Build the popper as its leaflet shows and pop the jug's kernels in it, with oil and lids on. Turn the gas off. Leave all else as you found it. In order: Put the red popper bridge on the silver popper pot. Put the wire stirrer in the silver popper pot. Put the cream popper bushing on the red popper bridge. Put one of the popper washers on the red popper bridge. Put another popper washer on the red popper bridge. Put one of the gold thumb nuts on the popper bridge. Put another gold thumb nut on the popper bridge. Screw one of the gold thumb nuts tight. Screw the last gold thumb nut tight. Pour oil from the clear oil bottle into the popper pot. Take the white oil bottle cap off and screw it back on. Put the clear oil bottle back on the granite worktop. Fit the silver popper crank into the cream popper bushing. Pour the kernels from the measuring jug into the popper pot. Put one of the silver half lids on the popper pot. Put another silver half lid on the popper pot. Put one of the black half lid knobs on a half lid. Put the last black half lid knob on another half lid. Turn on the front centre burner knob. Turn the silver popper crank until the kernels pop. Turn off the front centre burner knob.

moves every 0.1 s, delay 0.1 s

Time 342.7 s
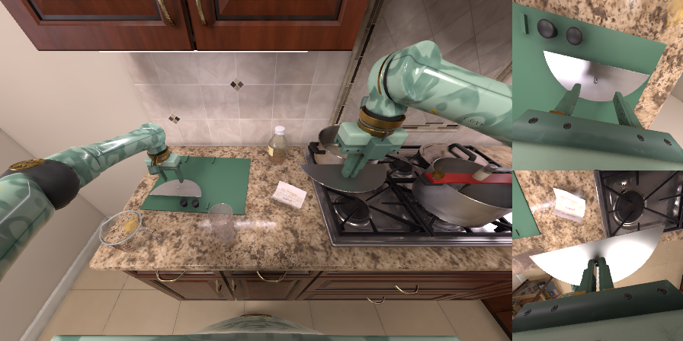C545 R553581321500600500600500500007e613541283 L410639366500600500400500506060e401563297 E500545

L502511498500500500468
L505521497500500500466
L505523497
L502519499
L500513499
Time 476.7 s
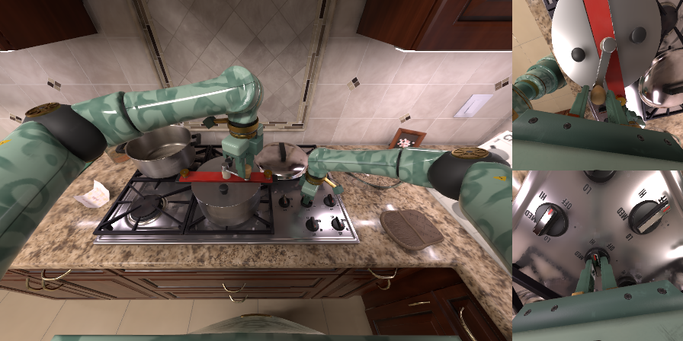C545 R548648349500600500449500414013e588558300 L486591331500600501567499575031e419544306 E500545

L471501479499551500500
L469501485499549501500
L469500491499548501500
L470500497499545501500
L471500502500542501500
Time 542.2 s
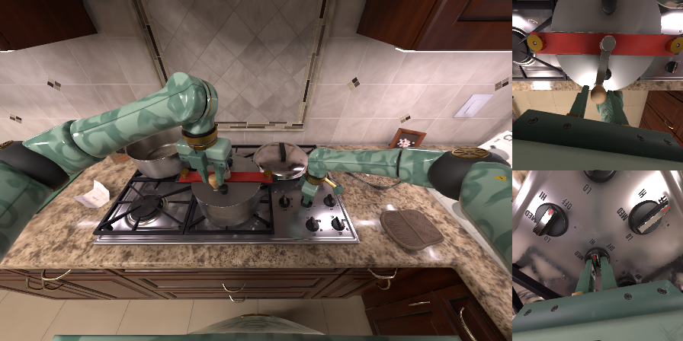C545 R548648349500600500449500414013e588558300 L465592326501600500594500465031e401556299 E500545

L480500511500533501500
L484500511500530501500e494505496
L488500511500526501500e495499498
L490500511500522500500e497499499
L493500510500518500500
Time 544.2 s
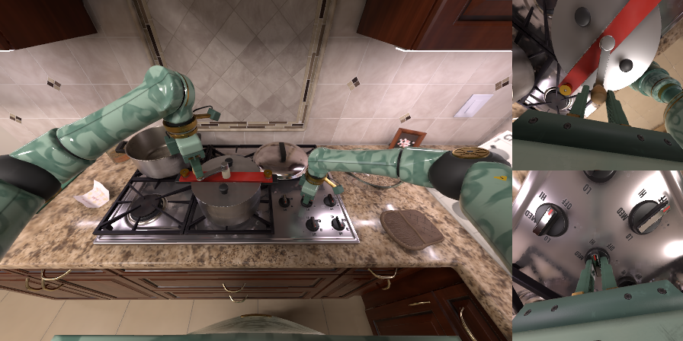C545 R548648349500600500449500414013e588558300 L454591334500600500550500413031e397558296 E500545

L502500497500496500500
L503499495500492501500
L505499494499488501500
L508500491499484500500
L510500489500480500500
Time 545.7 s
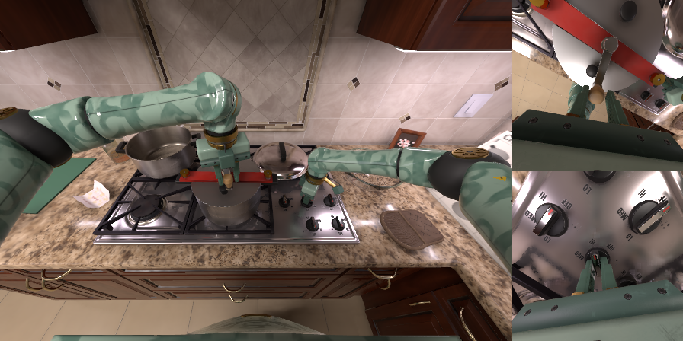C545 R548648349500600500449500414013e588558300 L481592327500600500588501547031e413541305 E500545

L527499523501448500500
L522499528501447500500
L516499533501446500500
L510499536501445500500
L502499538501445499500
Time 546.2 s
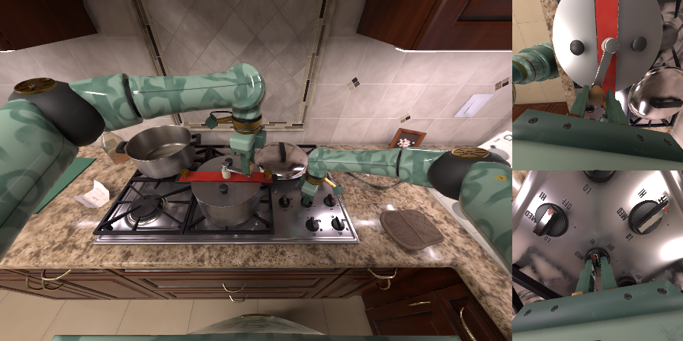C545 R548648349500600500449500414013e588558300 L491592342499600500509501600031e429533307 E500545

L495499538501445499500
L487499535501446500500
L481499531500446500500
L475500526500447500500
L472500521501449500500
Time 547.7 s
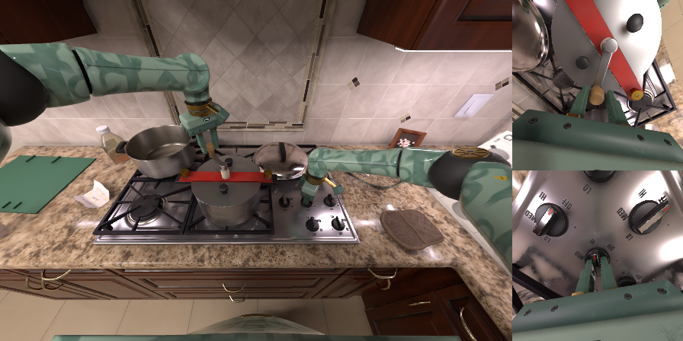C545 R548648349500600500449500414013e588558300 L457591358500600500430500428031e414523302 E500545

L492499491500482500500
L495500492499486500500
L497500494499491500500
L499500496500495501500
L500500499500499501500
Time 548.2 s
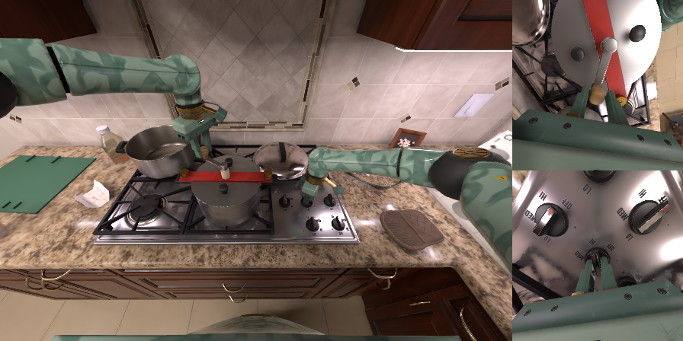C545 R548648349500600500449500414013e588558300 L454591354500600500449500414031e410520300 E500545

L502500502500503500500
L504500504500508500500
L505499507500512500500
L508499509500516500500
L510499510500520500500
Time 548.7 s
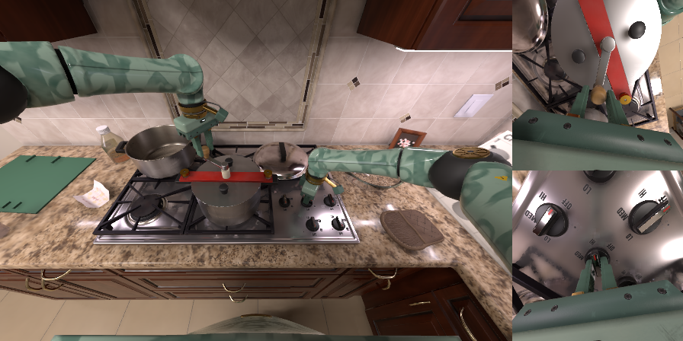C545 R548648349500600500449500414013e588558300 L456591357500600500435500424031e413522301 E500545

L513500511500524500500
L516500512500528500500
L520500511500531500500
L523500509501534500500
L526500507501538500500
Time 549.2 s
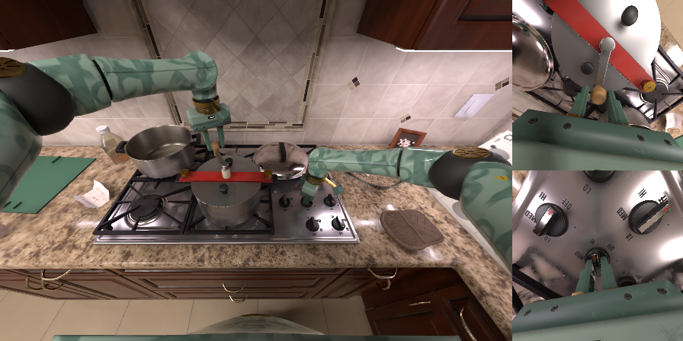C545 R548648349500600500449500414013e588558300 L465591363500600500406500467031e422529305 E500545

L528500504501541500500
L531500499500544500500
L532499494501547500500e520506503
L532499488501549500500e515504502
L530500482500550500500e508505500
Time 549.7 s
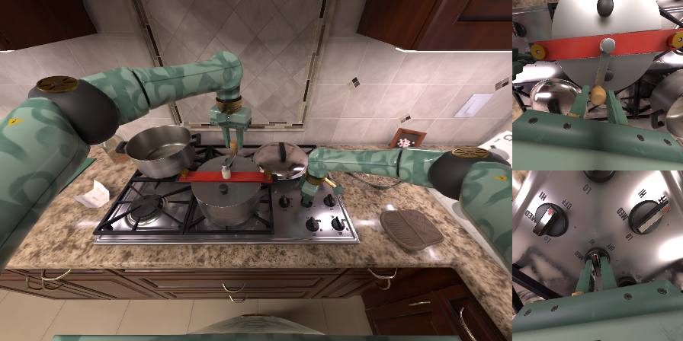C545 R548648349500600500449500414013e588558300 L481591362500600500412500548031e433534307 E500545

L526501476500551500500e503506502
L523500471500553500500
L516500467500554500500
L510500464500555500500
L501500462500555500500
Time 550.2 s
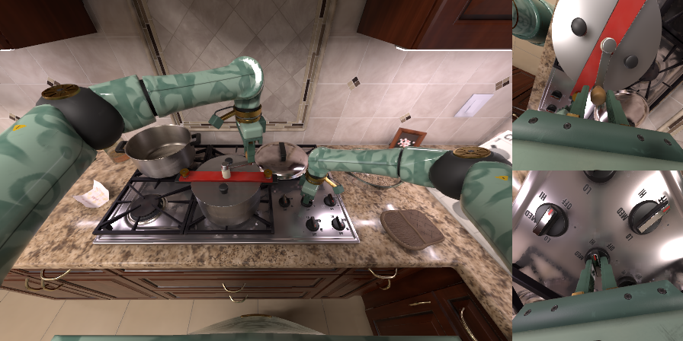C545 R548648349500600500449500414013e588558300 L491591346500600501492499600031e430537308 E500545

L494500462499555500500
L487500465499554501500
L481501469499554501500
L476501474499552500500e470511493
L472500479499551500500e471511492
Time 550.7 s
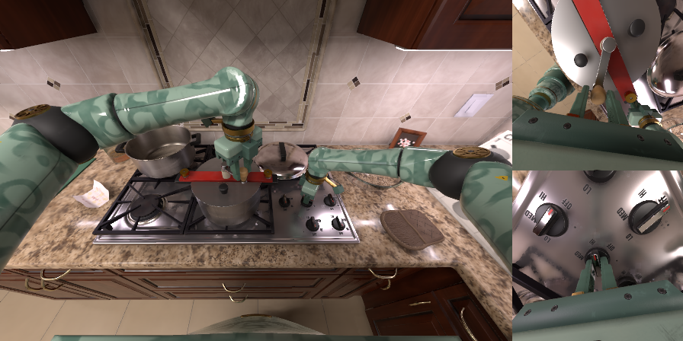C545 R548648349500600500449500414013e588558300 L484591329501600501580499560031e415544305 E500545

L469500485499549501500e470514490
L468501491499547501500e475517490
L470500498499545501500
L471500502499543501500
L474500506500540500500
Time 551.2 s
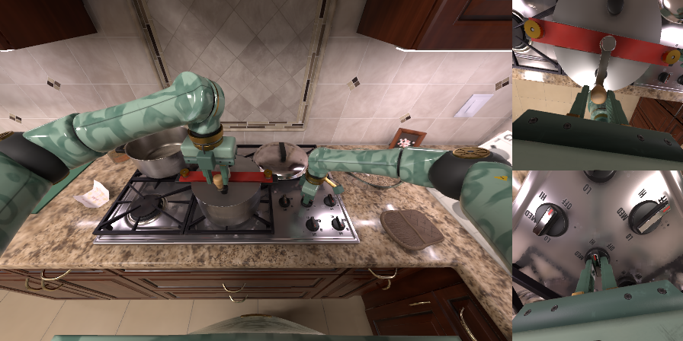C545 R548648349500600500449500414013e588558300 L467591325500600500598500478031e402552300 E500545

L477500509500537500500
L480500511500533501500
L484500512500529501500
L488500511500525500500e496504497
L490500511500522500500
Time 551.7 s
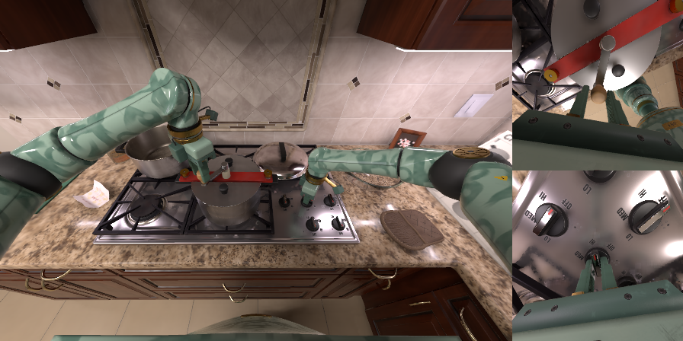C545 R548648349500600500449500414013e588558300 L457591330500600500569499428031e397558297 E500545

L492499510501518500500
L495500508500514500500
L498500505500510501500
L499500503500506501500
hold
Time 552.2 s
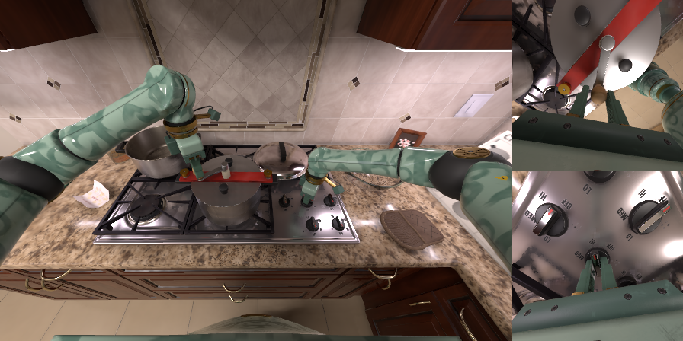C545 R548648349500600500449500414013e588558300 L454591334500600500550500413031e398559297 E500545

hold
hold
hold
hold
hold
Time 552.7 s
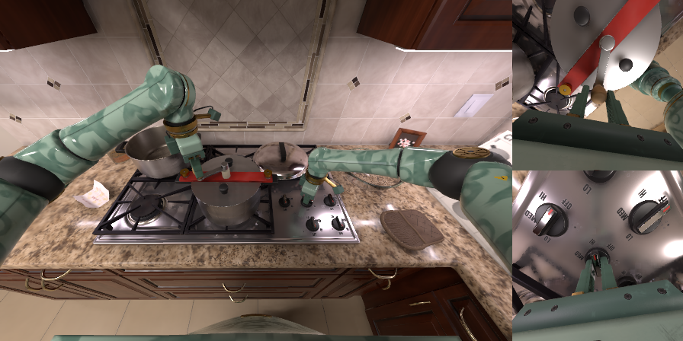C545 R548648349500600500449500414013e588558300 L454591334500600500550500413031e398559297 E500545

hold
hold
hold
hold
L501499499500498500500
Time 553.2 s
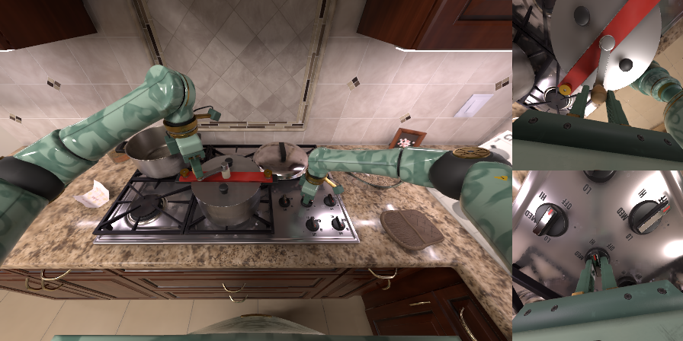C545 R548648349500600500449500414013e588558300 L454591334500600500550500413031e398559297 E500545

L502499498500496500500
L504500495500492500500
L505500493500489500500
L507499491500484500500
L510500490500480500500
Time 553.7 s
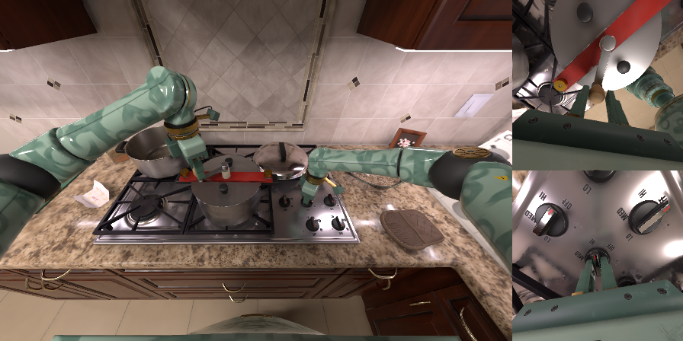C545 R548648349500600500449500414013e588558300 L456591331500600500564500423031e397557297 E500545

L513500489500476500500
L516500488500473500500
L519499488500469500500
L523499489500465500500
L526499492500462500500
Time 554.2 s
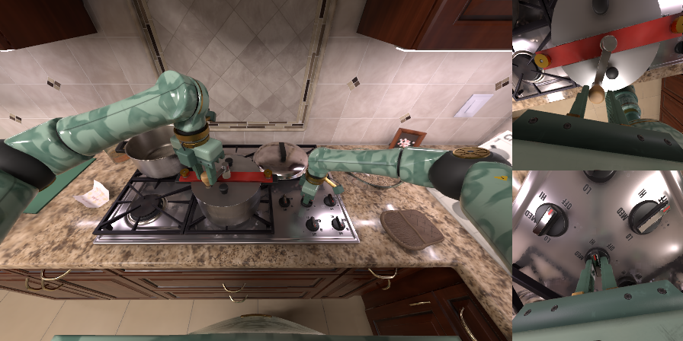C545 R548648349500600500449500414013e588558300 L465591325500600500594500467031e400550299 E500545

L528500496500459500500
L530500501500456500500
L532499505500454500500
L532499511500451499500
L530499517500449499500
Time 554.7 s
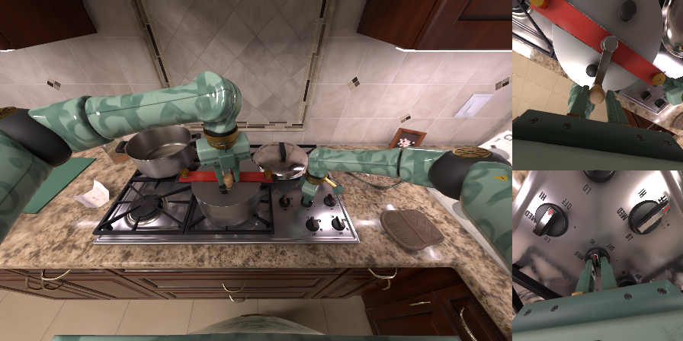C545 R548648349500600500449500414013e588558300 L481591327500600500588500547031e413540305 E500545

L526499524500448500500
L523499529500447500500e530488505
L517499533501446500500e529491504
L510500536501445500500
L502500538501444500500
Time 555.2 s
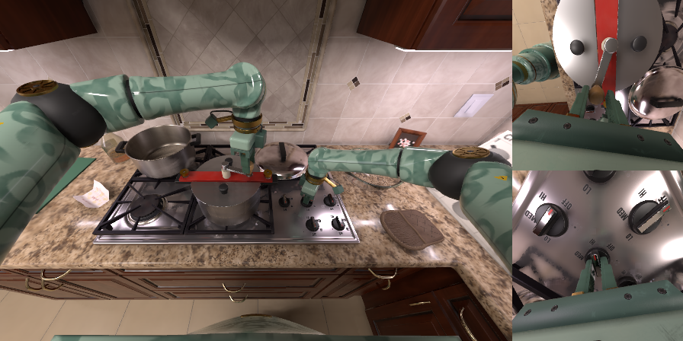C545 R548648349500600500449500414013e588558300 L491592342499600499509501600031e429534307 E500545

L495499538501445500500
L487499535501446499500
L480499532501446499500
L474499526501447500500
L472500521500448500500
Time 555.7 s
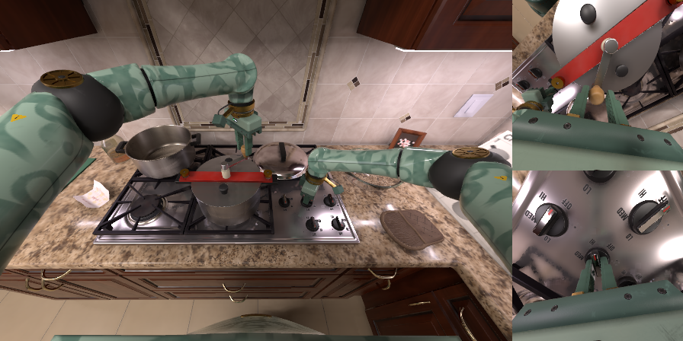C545 R548648349500600500449500414013e588558300 L484591360500600500420500560031e435531307 E500545

L470500515500451500500
L468499509500453501500e485489497
L470499502500455500500
L472500497500458500500
L474500494500461500500e474493495
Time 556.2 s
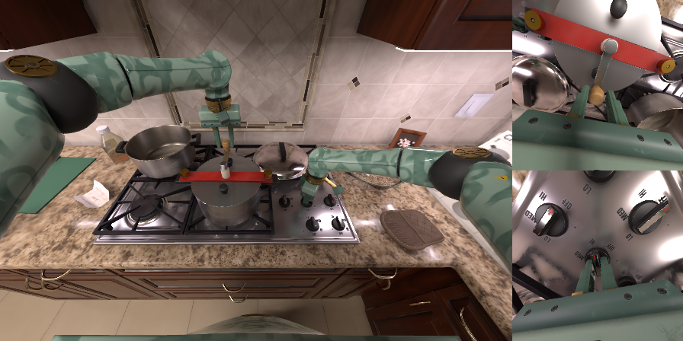C545 R548648349500600500449500414013e588558300 L468591364500600500402500479031e426526305 E500545

L476499491500463500500e475493495
L480499489500467500500
L484500488499470500500
L487500488499474500500e481498494
L490500489500478501500
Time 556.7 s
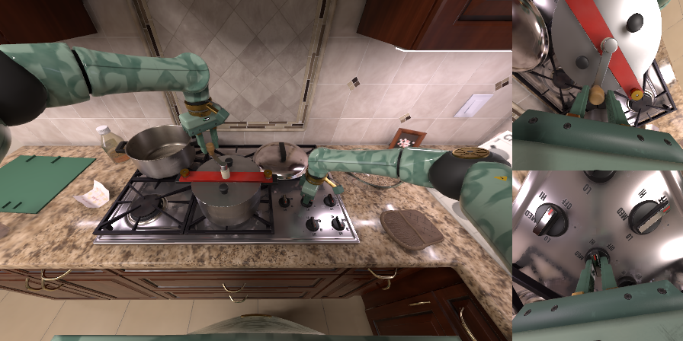C545 R548648349500600500449500414013e588558300 L457591358501600500431500428031e414523302 E500545

L492500490500482501500
L495499492499486500500
L497499494499491500500
L499499496500495500500
hold
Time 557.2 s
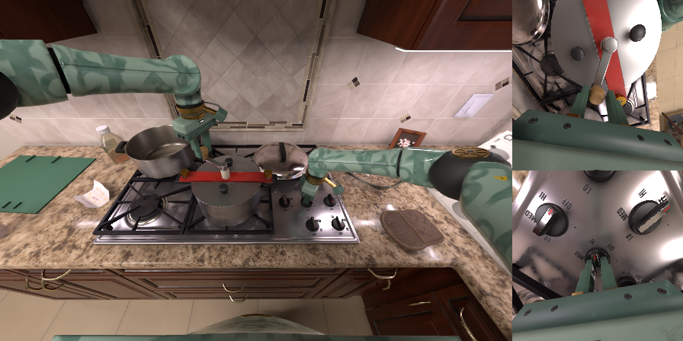C545 R548648349500600500449500414013e588558300 L454591354500600500449500414031e410520300 E500545

hold
hold
hold
hold
hold
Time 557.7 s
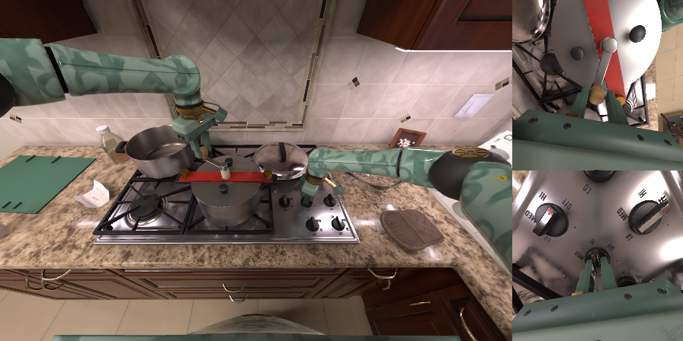C545 R548648349500600500449500414013e588558300 L454591354500600500449500414031e410520300 E500545

hold
hold
hold
hold
hold
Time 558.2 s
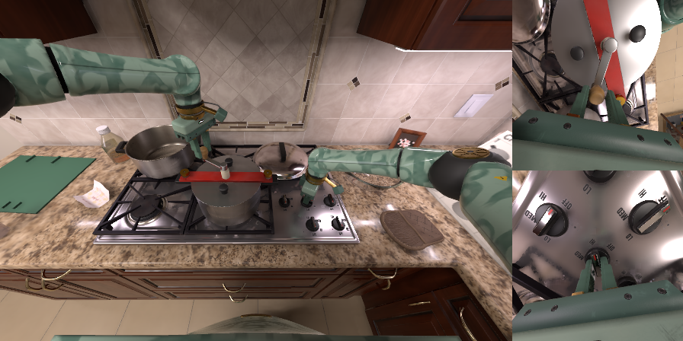C545 R548648349500600500449500414013e588558300 L454591354500600500449500414031e410520300 E500545

hold
hold
hold
hold
hold
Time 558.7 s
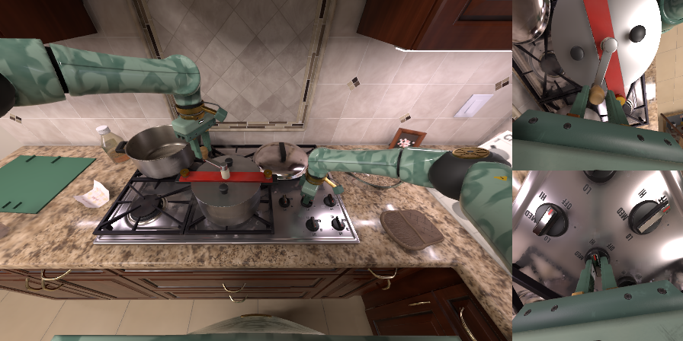C545 R548648349500600500449500414013e588558300 L454591354500600500449500414031e410520300 E500545

L501500501500501500500
L502500502500504500500
L504500504500508500500
L505499507500511500500
L508499509500516500500
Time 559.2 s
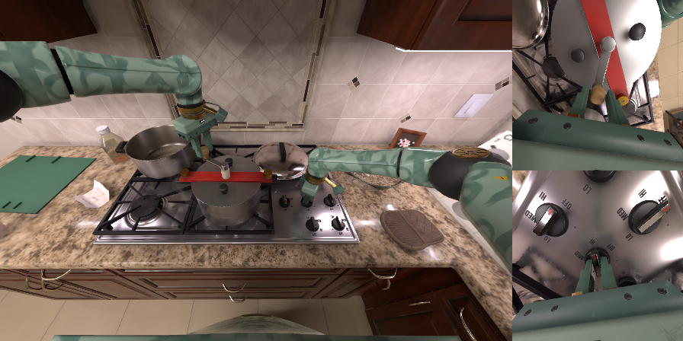C545 R548648349500600500449500414013e588558300 L455591356500600500441500420031e411522301 E500545

L510500510500520500500
L513500511500524500500
L516499512501527500500
L520499511501532500500
L523500509500535500500
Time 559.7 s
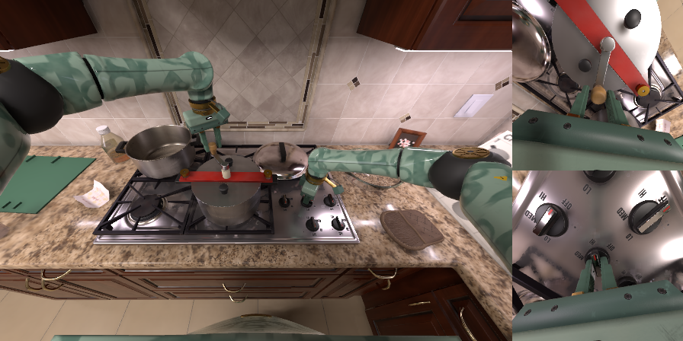C545 R548648349500600500449500414013e588558300 L463591362500600500411500455031e420528305 E500545

L526500507500538500500
L528500504501541500500
L531500499501544500500
L532500494501546500500e520505503
L532500488501548500500
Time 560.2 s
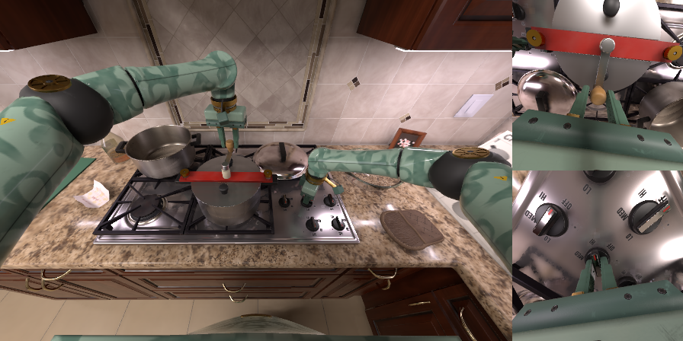C545 R548648349500600500449500414013e588558300 L478591363500600500405500531031e432533307 E500545

L530500482500550500500
L526500476500553500500
L522500471500554500500
L516500467500553500500
L510500464500554500500
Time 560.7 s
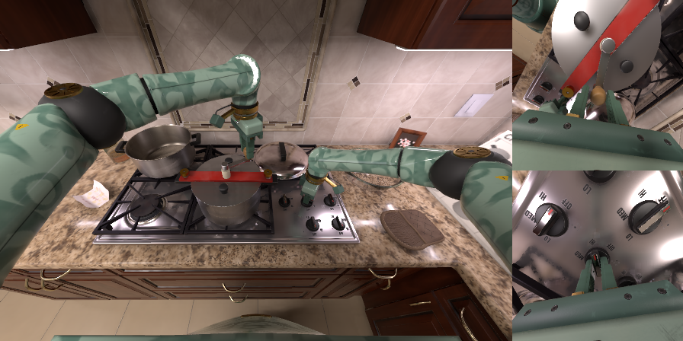C545 R548648349500600500449500414013e588558300 L490591350500600500472500596031e432537308 E500545

L502500463500555500500
L494500463499555501500
L487500465499554501500
L481500468499554500500
L475501473499553500500
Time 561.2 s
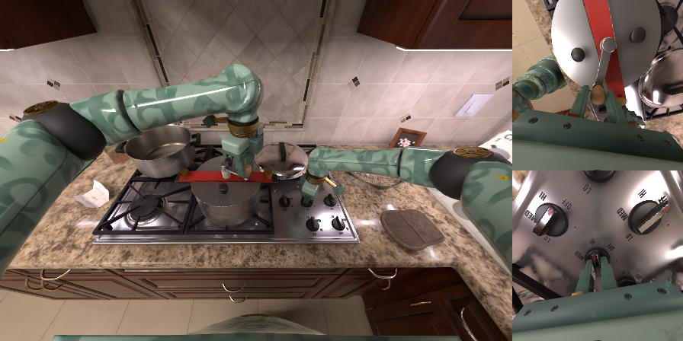C545 R548648349500600500449500414013e588558300 L486591331500600501567499575031e419543306 E500545

L471501479499551501500
L470500486499549501500
L469500491499547501500
L469500497499545501500
L471500502499542500500
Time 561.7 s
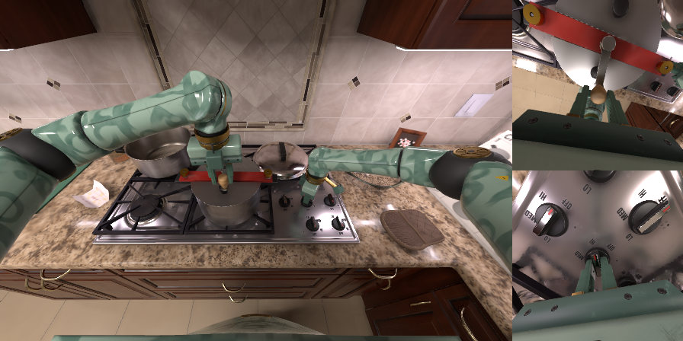C545 R548648349500600500449500414013e588558300 L471591325500600501600500494031e404552301 E500545

L474500506499540500500
L477500509500537501500
L481500511500533501500
L484500512500529500500e494506495
L487500511500525500500e494500496
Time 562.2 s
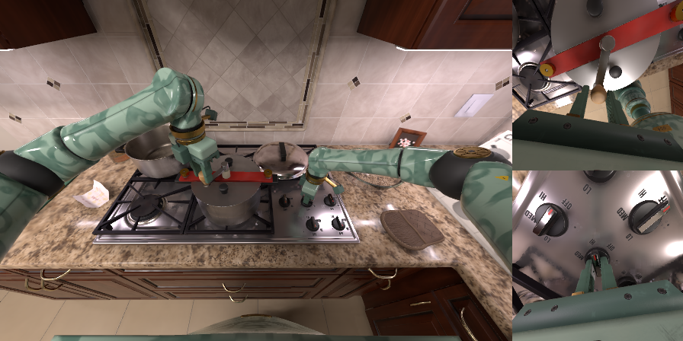C545 R548648349500600500449500414013e588558300 L459591329500600499575499434031e398558297 E500545

L490500511501522500500e497500498
L493500509501518500500e499501499
L495500508500514500500e499499500
L497499505500509501500e499497500
L499500503500505501500e499497500
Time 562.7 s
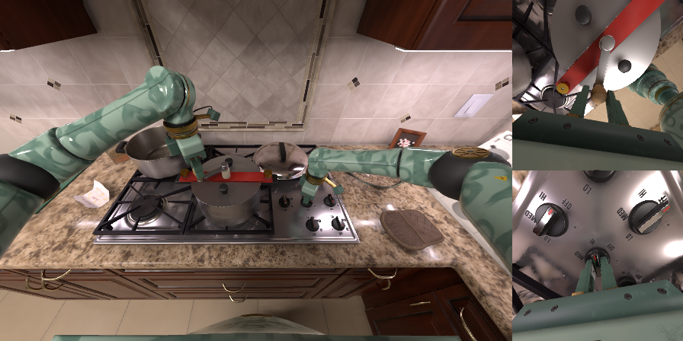C545 R548648349500600500449500414013e588558300 L454591334500600500552500414031e397557296 E500545

L501499500500501500500
L502499498500497500500
L503499496501492500500
L505500493500488500500
L507500491500484500500
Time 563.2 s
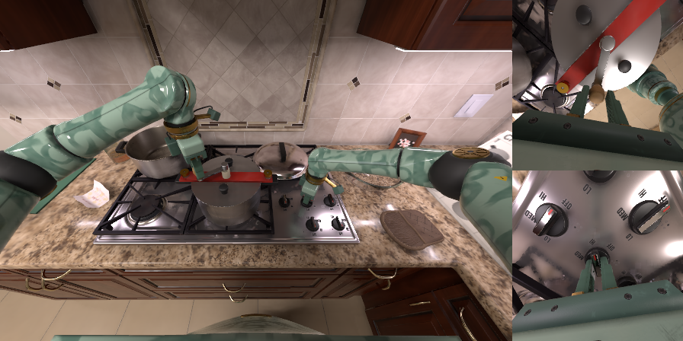C545 R548648349500600500449500414013e588558300 L456591332500600500559500419031e396556296 E500545

L510500490500480500500
L513500488500476500500
L516500487500472500500
L519499488500468500500
L522499490499465500500
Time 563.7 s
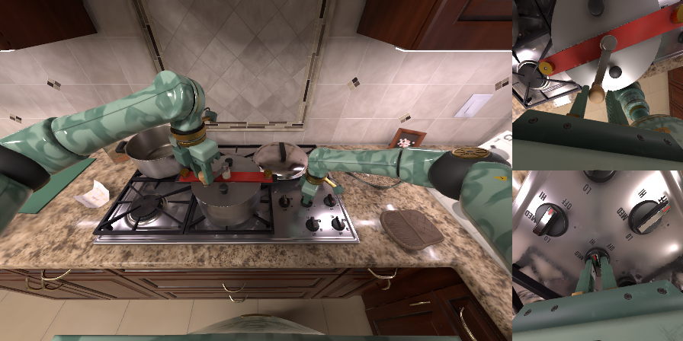C545 R548648349500600500449500414013e588558300 L463592326500600501589500455031e398550298 E500545

L526499493499462500500
L528500496500460500500
L531500500500456500500
L532499505500454500500e528488511
L531499512500452500500e529493510
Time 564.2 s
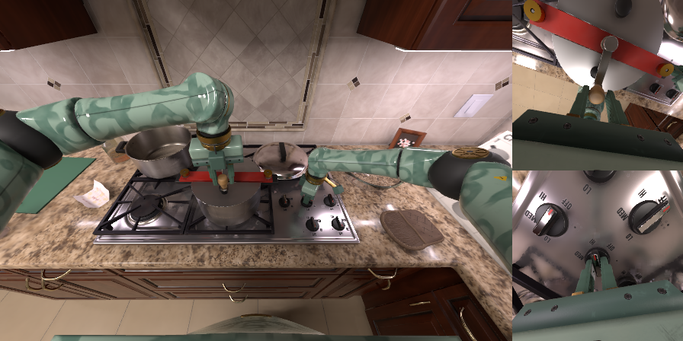C545 R548648349500600500449500414013e588558300 L478592326500600500595501531031e410542304 E500545

L530499517501450500500
L527499523501448500500
L523499528501447500500
L516500533501446499500
L510499536501445499500
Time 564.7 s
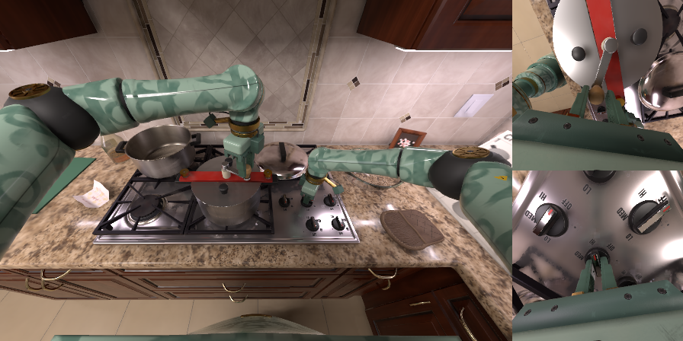C545 R548648349500600500449500414013e588558300 L490591338499600500529501596031e426534307 E500545

L502499538501445499500
L495499538501445500500
L487500535500445500500
L481499531501446500500
L475499526501447500500
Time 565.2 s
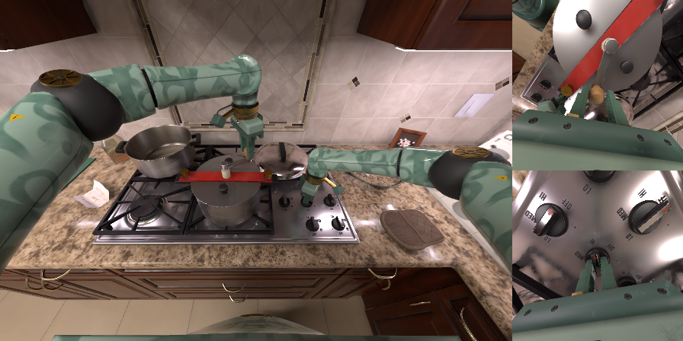C545 R548648349500600500449500414013e588558300 L486591357500600499434500575031e435531307 E500545

L471499521501449500500
L469500515500451500500
L469500509500452500500
L470500502500455500500e480487496
L471499498500458500500e477487495
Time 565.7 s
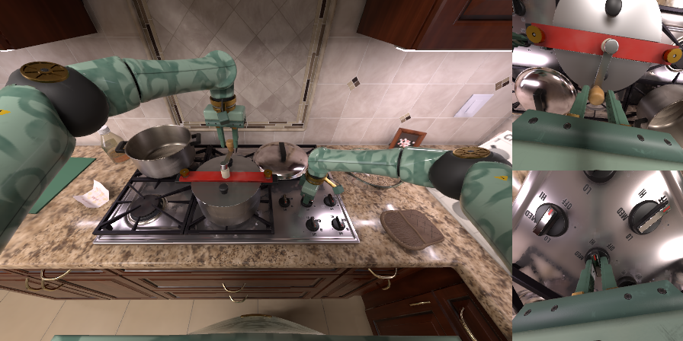C545 R548648349500600500449500414013e588558300 L471591364500600500400500494031e428528306 E500545

L474499494500461500500e474493495
L477499491500464500500
L481500489500467500500
L484500488499470500500
L487500488499475500500e482496494
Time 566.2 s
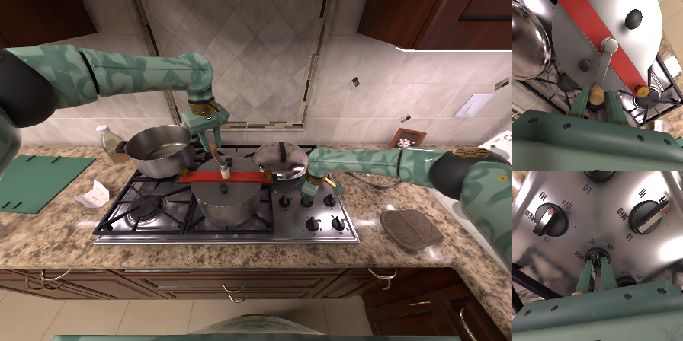C545 R548648349500600500449500414013e588558300 L459592359500600500425500434031e416522302 E500545

L490499488500478501500e483498494
L492500490500482501500e490494495
L495500492499486500500e494494496
L497499494499491500500
L499499496500495500500
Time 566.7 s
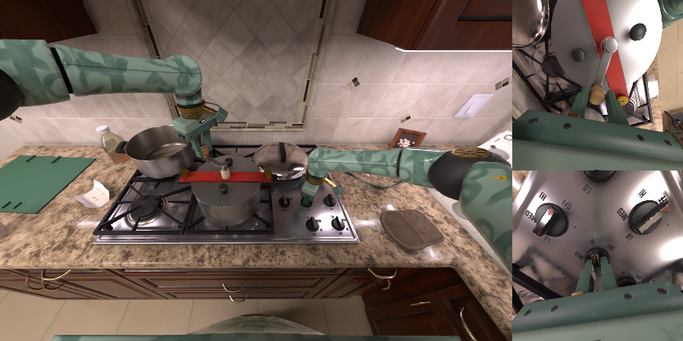C545 R548648349500600500449500414013e588558300 L454592355500600500448500415031e410520300 E500545

L500499499500497500500
hold
hold
L500500499
hold
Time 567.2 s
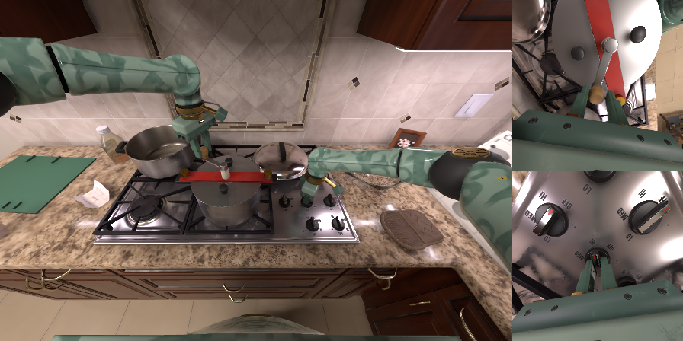C545 R548648349500600500449500414013e588558300 L454591354500600500450500413031e410520300 E500545

hold
hold
hold
hold
hold
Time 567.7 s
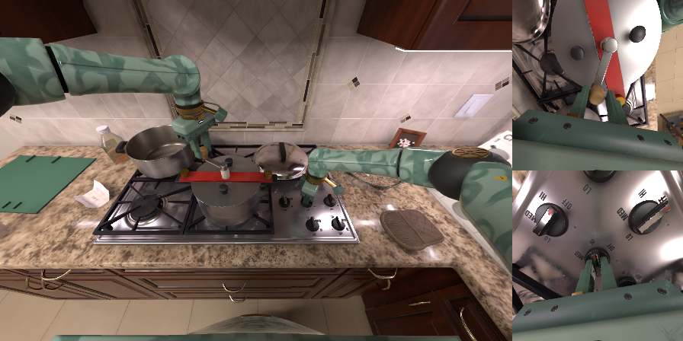C545 R548648349500600500449500414013e588558300 L454591354500600500450500413031e410520300 E500545

hold
hold
hold
hold
L501500501500502500500
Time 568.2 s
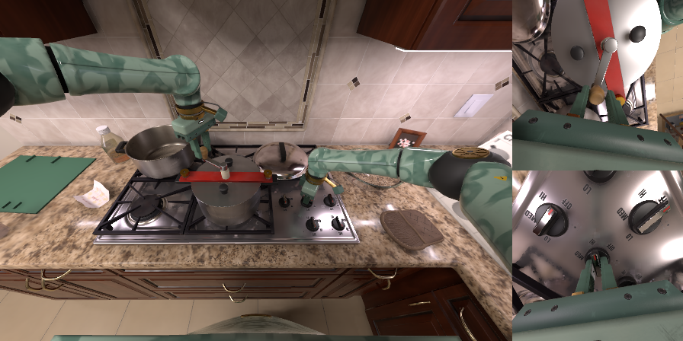C545 R548648349500600500449500414013e588558300 L454591354500600500450500413031e410520300 E500545

L502500502500504500500
L504499504500508500500
L506499507500512500500
L508500509500516500500
L510500510500520500500
